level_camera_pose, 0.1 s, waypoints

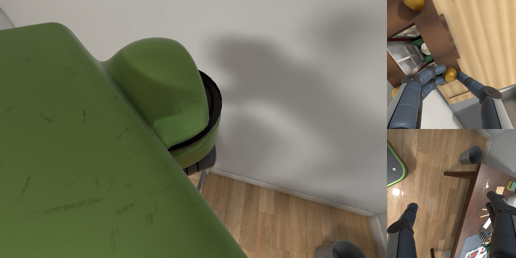R 407 887 -251, 43 90 2, 90 -43 3, 126, tips 0 -75 146, 12 74 147, -12 74 147. L -309 787 684, 2 100 3, -75 4 -66, 19, tips 0 18 145, 12 -19 147, -12 -18 146. Base. Head 68 55. Camera 998, 0 82 58, 100 0 0
R602722187543590502590457503126t500500500i500500500m500500500 L423697421502600503425504434019t500500500i500500500m500500500 B500500500 E500500

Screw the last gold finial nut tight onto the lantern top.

L422696421504600501400504493003t500495499i500506498m500504499 E499500
